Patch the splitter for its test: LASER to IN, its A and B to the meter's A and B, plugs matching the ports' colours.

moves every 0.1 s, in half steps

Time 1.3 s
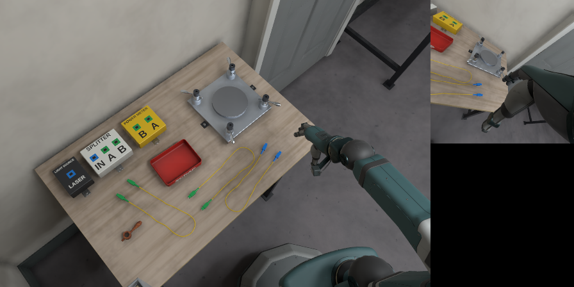C565 R582745359499600500470500595096t515488623i521606624m504606625e621664253

hold
R500494500
R500480500e500482500
R500464500e500464500
R500458500e500456502
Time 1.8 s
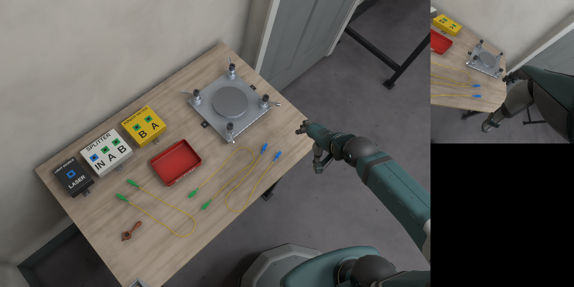C565 R582740359499600500470500595096t515488623i521606624m504606625e621660253

R500464500e500458502
R500474500e500468502
hold
hold
hold
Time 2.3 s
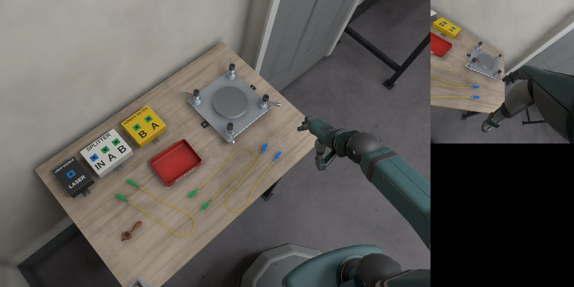C565 R582735359499600500470500595096t515488623i521606624m504606625e621654254

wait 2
Ri499500500m500496500
Ri497500500m500476497
Ri496500500m501449480
Ri495500500m502445456
Rm502465456
